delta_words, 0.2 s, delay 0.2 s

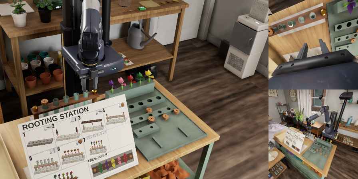R -128 817 1152, -1 100 2, 84 0 54, 42. Base. Camera 1019, 5 58 82, 100 -8 0

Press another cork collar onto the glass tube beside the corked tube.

R right 97 down 31 away 13 tipnear 1 tipright 1
